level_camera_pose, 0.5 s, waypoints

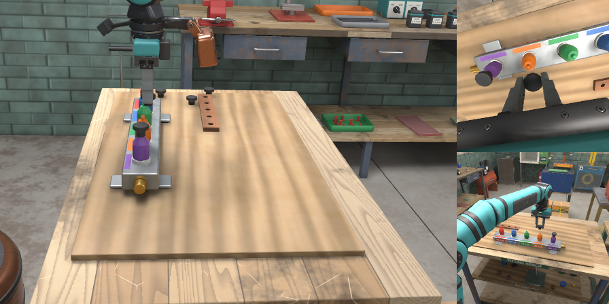R -148 359 1111, 0 100 1, -10 -1 100, 28. Camera 525, 2 40 92, 100 -5 0
R463590528500600501490499600028

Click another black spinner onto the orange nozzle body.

R460593525500600500490500600017
